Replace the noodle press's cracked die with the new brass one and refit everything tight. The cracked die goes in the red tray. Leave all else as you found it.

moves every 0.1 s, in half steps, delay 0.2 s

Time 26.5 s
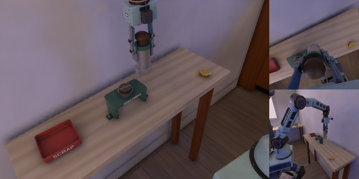C542 R502605416500600499589500546052e573522365

R519580521502514501500
R509568510500510500500
R501546503
R501530498500502500500
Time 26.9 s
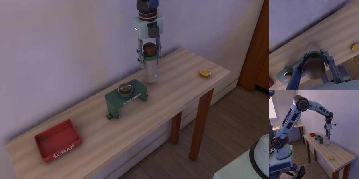C542 R508622423500600500593500536052e574526371

R501516498
R501506498
hold
R498502499
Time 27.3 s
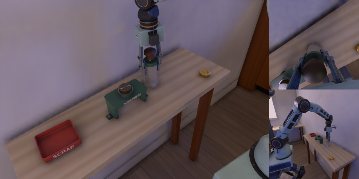C542 R508628424500600500594500535053e574528373

hold
R498506499500500500522
hold
hold
hold
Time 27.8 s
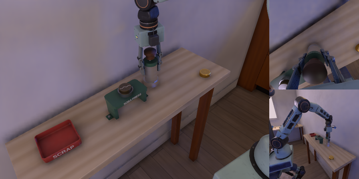C542 R508629424500600500594500535061e573528373

R500496500
R500480500
R500460500
R500432500
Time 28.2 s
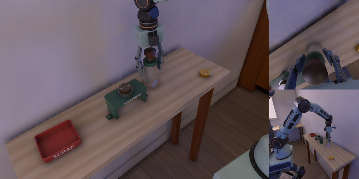C542 R508628423500600500594500535075e573528374

R502412501
R502404501
R498408499
R496426494498498499500
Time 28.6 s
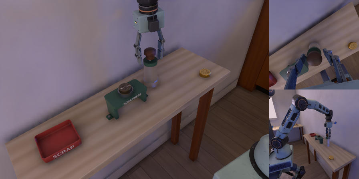C542 R508612424500600500594500535075e575525369

R492446488498494499500
R484468478501492498500
R472484464501490498496
R458498442500486500500
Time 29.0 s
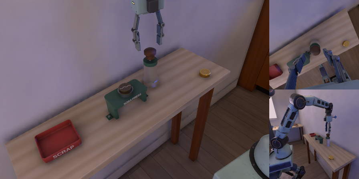C542 R507597422500600500593500537075e574522366

R448508429500484500495
R440522422500482500500
R441536424500482500500
R446548428500482500500
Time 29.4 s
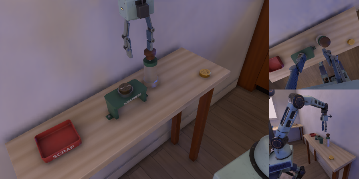C542 R497597408500600500588500547069e571520362

R453552434497484501496
R464554452497486501500
R478554471500488500500
R489550484500492500500
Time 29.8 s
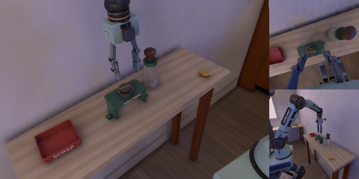C542 R485608393500600500581500558065e566521361

R496546494499496502500
R500534500
R500520500
R500510500
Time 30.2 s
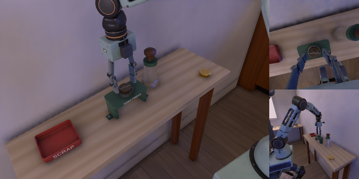C542 R483619390500600500578500563065e563523363

hold
hold
R500498500500500500460
R500500500500500500460
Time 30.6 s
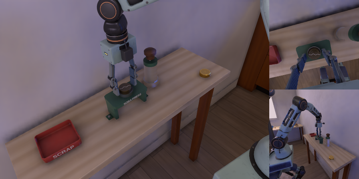C542 R483621390500600500578500563065e563524364

R500500500500500500460
R500500500500500500460
R500500500500500500460
R500500500500500500490
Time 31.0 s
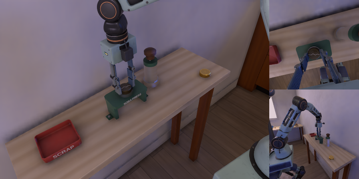C542 R483620390500600500578500563046e563524364

R500500500500500500490
R500500500500500500490
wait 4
R500486500
R496472498500498500500
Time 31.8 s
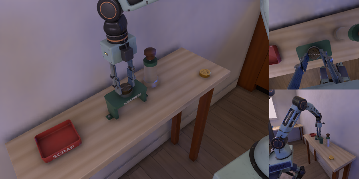C542 R483620390500600500578500563046e563524364

R488466493500496500500
R477470483500494500500
R458482471500490500500
R439492460500488500500
